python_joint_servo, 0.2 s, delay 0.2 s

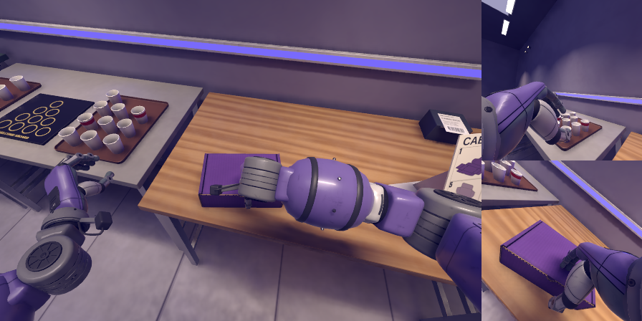R joints 69 27 -78 111 19 -87 78, 448 -19 93, -3 0 -100, 100 -1 -3, 66, tips 15 8 124, 21 87 125, 4 91 125, -12 86 122. L joints -6 56 -13 131 -49 -61 132, 438 325 213, 85 -7 -53, -43 -68 -60, 31, tips 15 -23 124, 21 -70 125, 4 -70 125, -13 -70 121. Torso joints 482. Base. Head 0 49. Camera 138 0 589, 65 0 -76, 0 -100 0
right.servo_j([1.198, 0.480, -1.365, 1.941, 0.337, -1.525, 1.363])
right.gripper.move(0.066)
right.move_thumb(0.015, 0.008, 0.124)
right.move_index(0.021, 0.087, 0.125)
right.move_middle(0.004, 0.091, 0.125)
right.move_ring(-0.012, 0.086, 0.122)
left.servo_j([-0.105, 0.975, -0.221, 2.295, -0.864, -1.058, 2.297])
left.gripper.move(0.031)
left.move_thumb(0.015, -0.023, 0.124)
left.move_index(0.021, -0.070, 0.125)
left.move_middle(0.004, -0.070, 0.125)
left.move_ring(-0.013, -0.070, 0.121)
torso.move(0.482)
base.move(0.000, 0.000, 0.000)
head.move(0.001, 0.860)

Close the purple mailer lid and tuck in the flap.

right.servo_j([1.187, 0.479, -1.363, 1.921, 0.348, -1.511, 1.359])
right.gripper.move(0.064)
right.move_index(0.021, 0.086, 0.125)
right.move_middle(0.004, 0.087, 0.125)
left.servo_j([-0.348, 1.195, 0.041, 2.259, -0.920, -1.098, 2.290])
left.gripper.move(0.032)
left.move_middle(0.004, -0.069, 0.125)
left.move_ring(-0.013, -0.071, 0.121)
head.move(0.003, 0.860)
